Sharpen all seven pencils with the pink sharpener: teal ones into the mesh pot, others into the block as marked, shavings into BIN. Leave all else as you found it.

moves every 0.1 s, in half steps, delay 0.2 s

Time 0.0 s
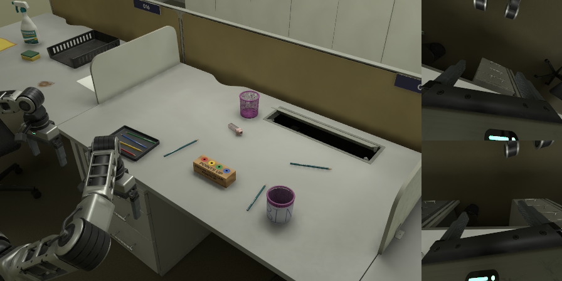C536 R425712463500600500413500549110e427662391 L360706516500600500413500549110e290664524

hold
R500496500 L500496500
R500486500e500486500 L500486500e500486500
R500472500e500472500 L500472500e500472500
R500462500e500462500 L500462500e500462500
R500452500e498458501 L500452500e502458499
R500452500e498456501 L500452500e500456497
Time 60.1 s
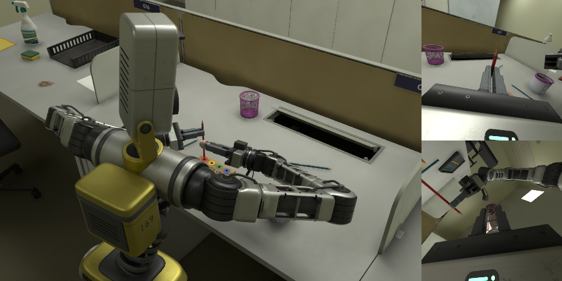C536 R487706527411494544461462416021e568690441 L482719565597500524524501403005e363691549

hold
hold
hold
L499502498
L496504498
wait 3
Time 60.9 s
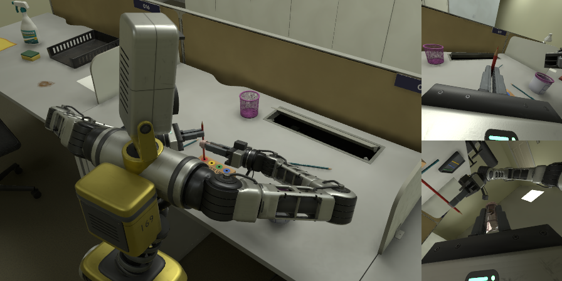C536 R487706527411494544461461416021e568690441 L482719565597500524524500403005e363691549

hold
hold
L500502500
L503502500
L503502500
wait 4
L499504498
L499506498
L500508500e503496505
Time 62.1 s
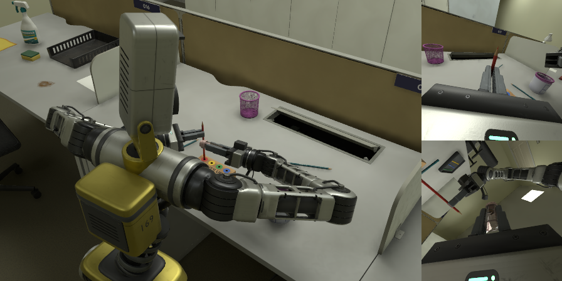C536 R487706527411494544461461416021e568690441 L482720565597500524524500403005e363691549

L500508500
hold
hold
L500506503
L500504503
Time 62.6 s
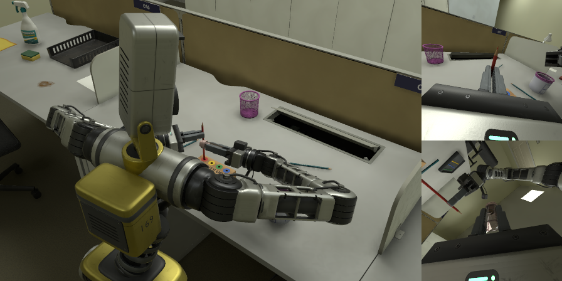C536 R487706527411494544461462416021e568690441 L482720565597499524524501403005e363691550

L500502500
L500502500498500501500
hold
L502502499
L502504499
L502506499
L500508500
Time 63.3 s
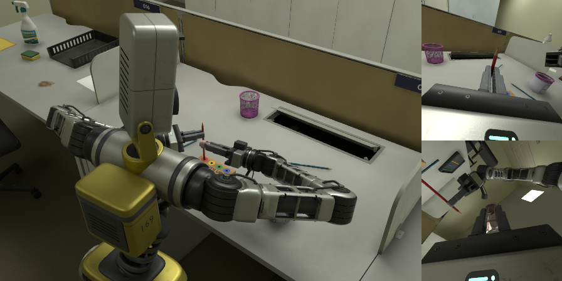C536 R487706527411494544461462416021e568690441 L482720565597500524524500403005e363691550

hold
L500500500
hold
hold
L500504500
L500512500
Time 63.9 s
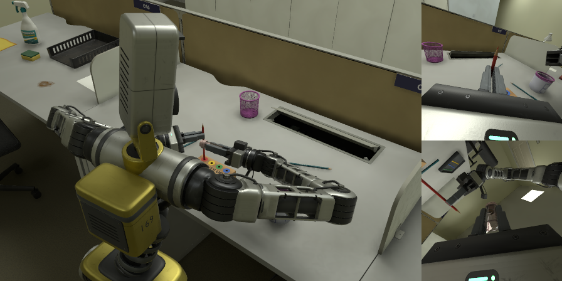C536 R487706527411494544461462416021e568690441 L483722565597500524524500403005e364691550

L500522500
L500528500
L500528500
L499524498
L500516500
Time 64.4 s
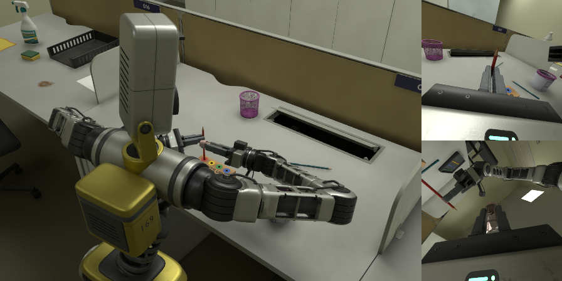C536 R487706527411494544461462416021e568690441 L483726565597500524524500403005e365693550

L500506500500498500513
hold
L500500500500500500500
hold
hold
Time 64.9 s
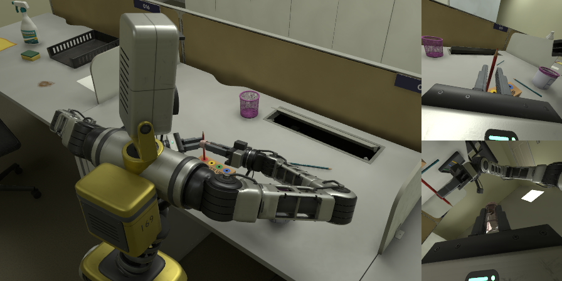C536 R487706527411494544461462416021e568690441 L482730565597500524524500403018e366695550

hold
R501500502513502494500 L489500498
R501498502530502487500 L474498494
R504496502552504476500 L459498490504500499500
R505494504571508465500 L453496489513502501500
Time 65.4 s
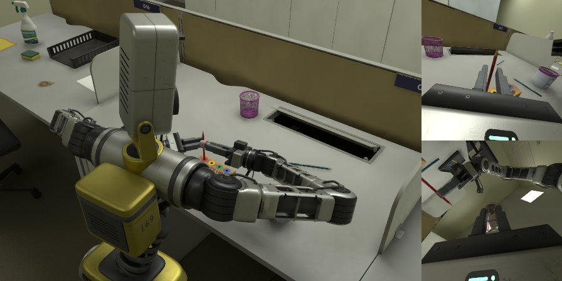C536 R487706527411494545460466415021e568690440 L482730565597500524524500403018e365695550

R508492504582508460500 L465490495534504500500
R507492503585508457500 L480482502559506500500
R506494505587510456500 L487476506580506500500
R505492504587510456500 L489472505592508499500
R507492503587510456500 L487474502597508498500
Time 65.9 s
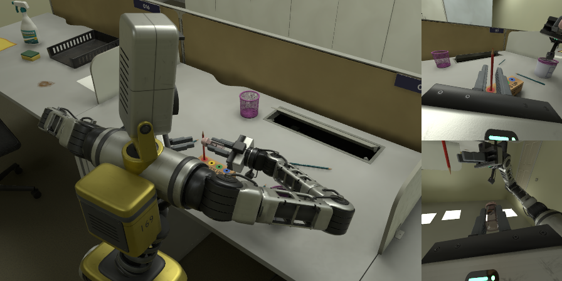C536 R489704528411493545455538419021e566696438 L472727563598495521522526406018e358690546

R507494503588510455500 L486476500598506497500
R506494505587510456500 L486480500597504495500e501488504
R506492505585512455500 L486482498597506493500
R508492504585512455500 L485484496597506493500
R507492503587512453500 L484488494596506491500
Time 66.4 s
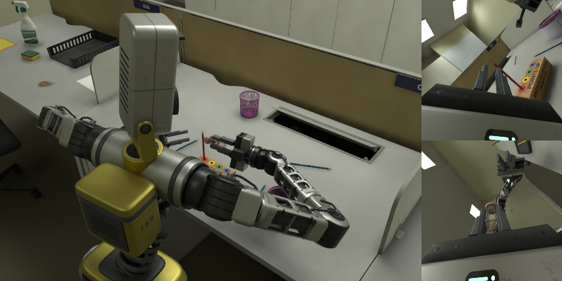C536 R490702529412491547481597484021e563705435 L468720564598482503518591463018e358688547

R505492504587512453500 L481494494597506488500
R505494504585512455500 L481498494597508485522
R506494505585512455500 L479502495596510484500
R508494504584512453500e483524500 L479504495595510482500
R508492504583514454500e484520502 L478508496595512482500
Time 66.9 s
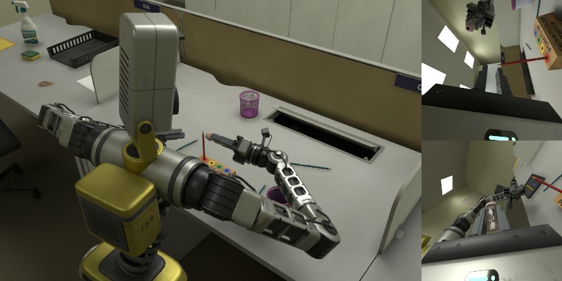C536 R492700530413489549525575561021e557713434 L463718562596481478528582550033e358687547

R505492504578512458500 L476510497594514480500
R504494502559510466500 L476514500593518479500
R504498502540506477500 L474518501593520479500
R501498502521504488500 L472522505593522479500
L469526507592526477500e505490507
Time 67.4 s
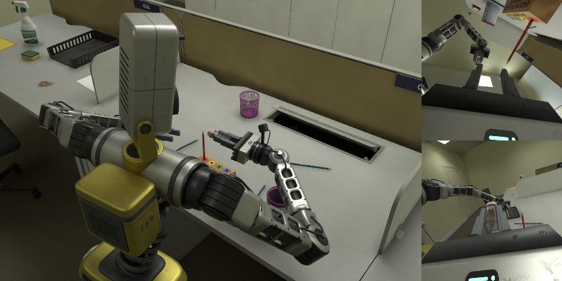C536 R494698531414487550550502587021e552719434 L457720561589497454546506589040e359686548

R500500500500500500500 L468528510590530476500e505488507
L468530513589534477500
L464532518588538480500
L462532522587542481500
L458534527584546480500
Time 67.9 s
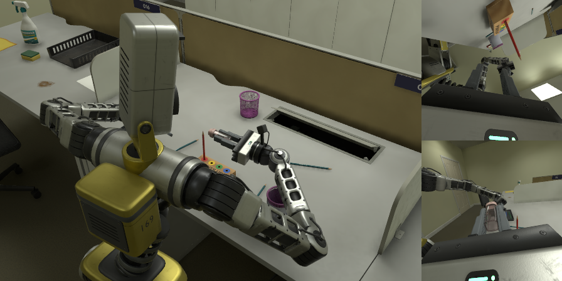C536 R494698531414487550551491585021e552720434 L448728564577526441557431544040e359684549

L457534533582550481500
L455534537581554487500
L453534541577558492500
L449534546574564494500
L447532550572568498500
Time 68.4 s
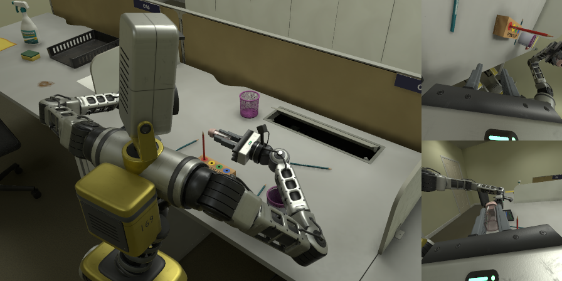C536 R494698531414487550551491585021e552720434 L436737572557562447543422454040e359682549

L443528555567570504500
L439524560564572511500
L436520562560576516500
L434514563555576523500e497488500
L443508557543564523500e498486501
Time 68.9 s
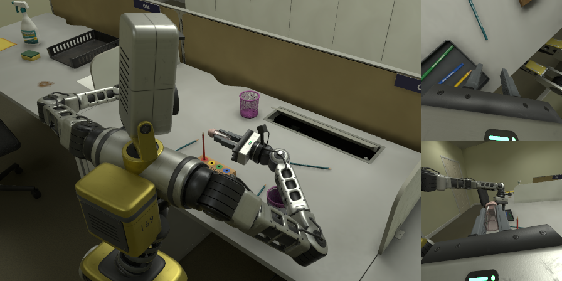C536 R494698531414487550551491585021e552720434 L421745586527592471492472404040e359680549

L455504544532550521500
L474502526518530515500
L490502510506512505500
L497502502
hold
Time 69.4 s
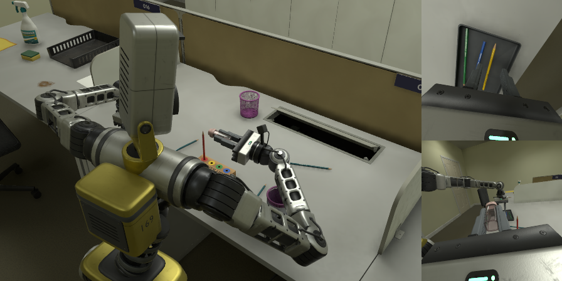C536 R494698531414487550551491585021e552720434 L407747599501600499444500417040e358678549

hold
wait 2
L500508500501500502472
L501520502
L501536502
L500546500
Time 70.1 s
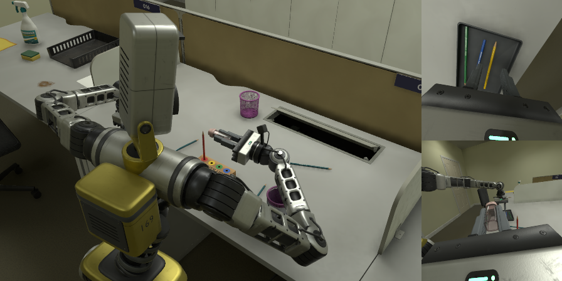C536 R494698531414487550551491585021e552720434 L407748600500600500443500418035e358678549

L500548500
L500544500
L500530500
L500514500
hold
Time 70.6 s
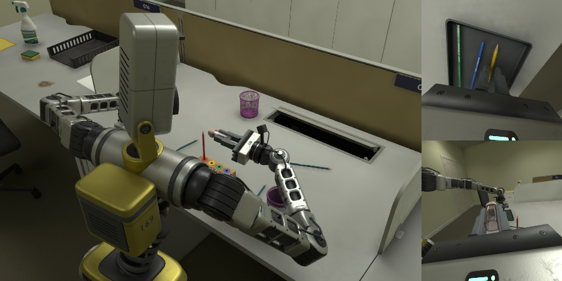C536 R494698531414487550551491585021e552720434 L407759600500600500443500418012e360681550

hold
L500502500500500500488
hold
hold
hold
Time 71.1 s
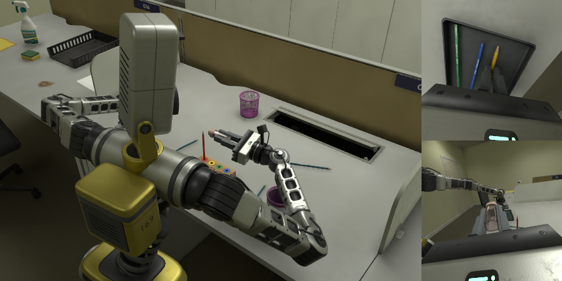C536 R494698531414487550551491585021e552720434 L407761600500600500443500418006e360682550

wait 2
R498504504511502492500 L500490500
R498506511526504482500 L502476499
R497510520546508468500 L503454498
R495516528563514454500 L507442495499500498500
R495520531571514445500 L526442484500500497500
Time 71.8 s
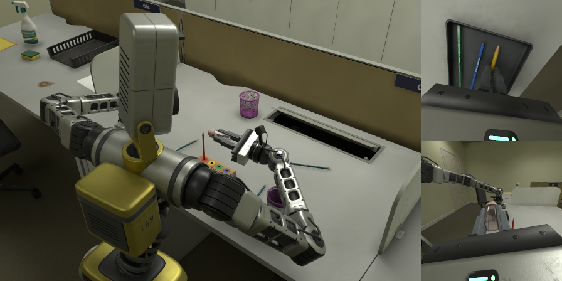C536 R494699533414488550551474582021e550721435 L407757600500600500443500418006e360681550

R494520533576514442500 L545448471502502496500
R494520533577514439500 L569446459504502495500
R496520532574512438500 L582442450505502494500
R496516529565510447500 L589440445508504494500
R497514524551506457500 L589440445510502493500
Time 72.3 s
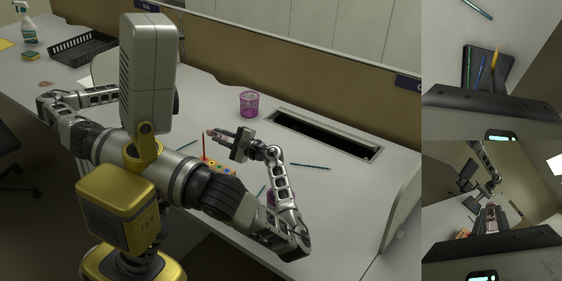C536 R492704542417496556525409532021e543727442 L419741592503600503442504418006e358678549

R498508514530504474500 L590438447510502493500e537490525
R499502506514502488500 L590438447511502492500e544488528
L590438447513500491500e550490529
R500500500 L588438448513500491500
L588440448515500490500
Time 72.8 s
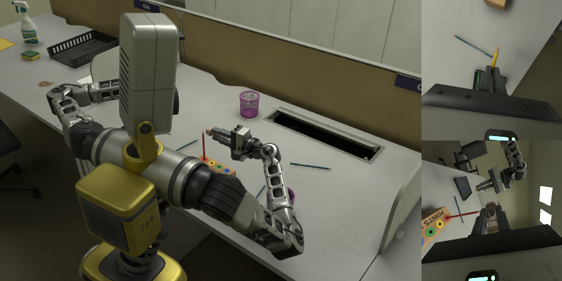C536 R491707546419500559499400498021e540729445 L444724577510599514441517421006e367676555

L585442450515500487500
L571454458512500489500
L555468466507500493500
L540482474505500497500
L531494481
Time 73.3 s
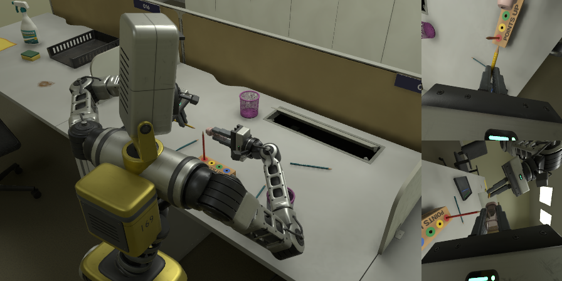C536 R491707546419500559499400499021e540729445 L466709564519595526444532424006e385673563

L518500487
L508502494
hold
hold
hold
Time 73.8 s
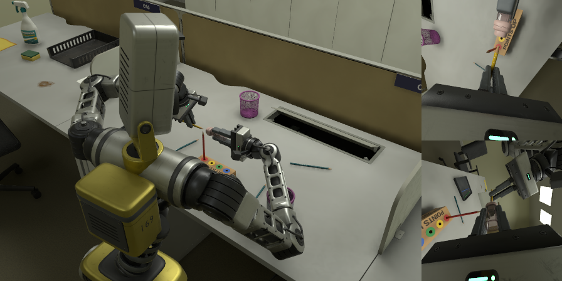C536 R491707546419500559499400499021e540729445 L472708561520594528444534424006e393672565

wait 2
R500500500510500493500 L505498497
R500500500518500487500 L510498493
R500500500515500490500 L518498487
L525500483
R500500500502500499500 L528500480
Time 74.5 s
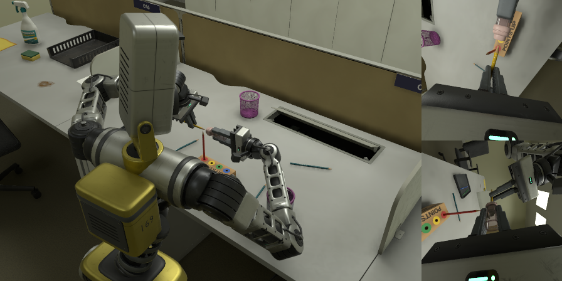C536 R492707546419500559493401490021e539729445 L474708559520594527444534424006e395672565

L526500482
L521500485
L516500488
L510500493
R500500500497500502500 L505498497
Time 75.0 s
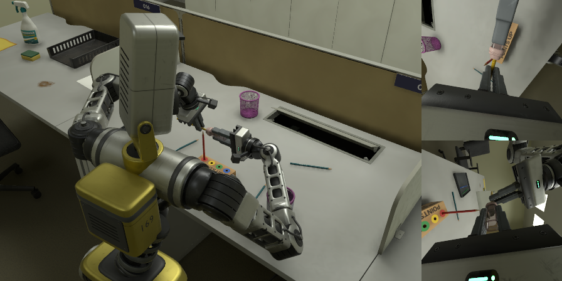C536 R491707546419500559492401489021e539730445 L481708555520594528444534424006e403671565

R498500501480500514500 L504498495499500498500
R498500501461500528500
R498500501437500546500 L503500498
R497500502418500560500
R497500502410500566500e528478498
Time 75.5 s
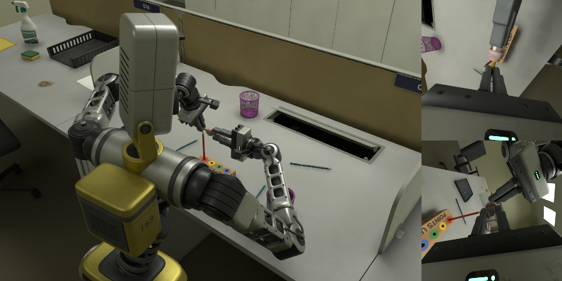C536 R492707546419500559507401510021e540729445 L481707554520594528445534424006e405671565

R497500502409500569500
R498500501409500569500
R498500501408500567500
R497498502408500567500
R498500504409500569500
